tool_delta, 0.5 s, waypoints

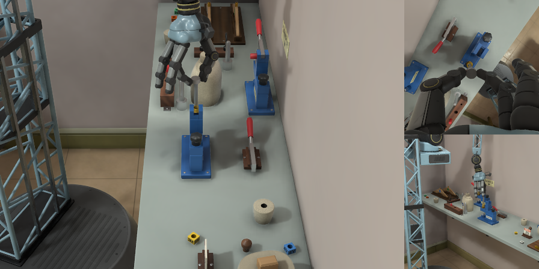R -10 896 1429, 9 97 -24, -86 -4 -51, 21, tips 0 -24 176, 30 96 176, 0 20 178, -30 96 176. Base. Camera 1136, 1 61 79, 100 -1 0

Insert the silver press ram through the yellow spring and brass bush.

R492496532500500500485t500507498i500500500m500488496r500500500 B500500500
